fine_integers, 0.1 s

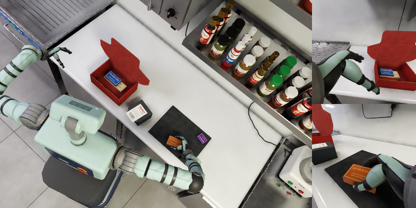R 323 -425 54, 4 71 -71, 100 0 5, 51, tips 13 7 104, 18 71 105, 3 71 105. L 405 339 291, 12 -70 -71, -99 -17 0, 81, tips 13 10 103, 18 -89 104, 3 -90 105. Base. Camera -206 -268 1575, 42 3 -91, 40 -90 16
32307,-42492,5411,-17588,-17930,-7800,5096,1270,743,10440,1796,7087,10544,306,7111,10514,40471,33925,29090,19250,-16240,8009,8060,1270,1037,10330,1781,-8911,10423,345,-8961,10523,0,0,0

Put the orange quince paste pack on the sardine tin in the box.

32994,-40991,9348,-17552,-17940,-7816,3602,1384,2420,10250,1771,5866,10447,313,6506,10437,40455,33957,29086,19236,-16225,8021,8060,1267,1024,10334,1784,-8896,10429,340,-8945,10527,7,0,-1
